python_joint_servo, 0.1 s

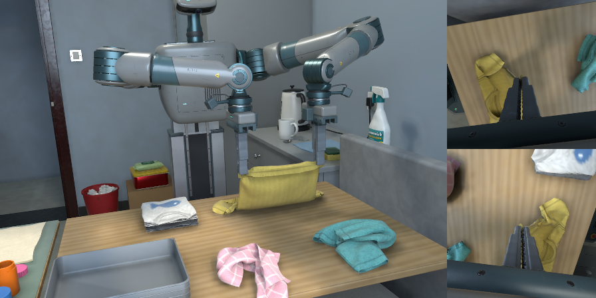R joints 95 12 -98 93 94 -82 -12, 589 30 154, 1 0 -100, -100 -4 -1, 4. L joints 109 45 -118 108 98 -72 -28, 583 264 154, 1 0 -100, 100 5 1, 4. Torso joints 688. Base. Camera 1679 -246 478, -95 20 -23, 21 98 -5
right.servo_j([1.663, 0.205, -1.719, 1.626, 1.639, -1.436, -0.204])
right.gripper.move(0.004)
left.servo_j([1.899, 0.783, -2.060, 1.889, 1.708, -1.260, -0.489])
left.gripper.move(0.004)
torso.move(0.688)
base.move(0.000, 0.000, 0.000)

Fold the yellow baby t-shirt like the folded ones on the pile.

right.servo_j([1.720, 0.226, -1.684, 1.734, 1.694, -1.473, -0.120])
right.gripper.move(0.006)
left.servo_j([1.978, 0.829, -2.042, 2.003, 1.753, -1.315, -0.433])
left.gripper.move(0.006)
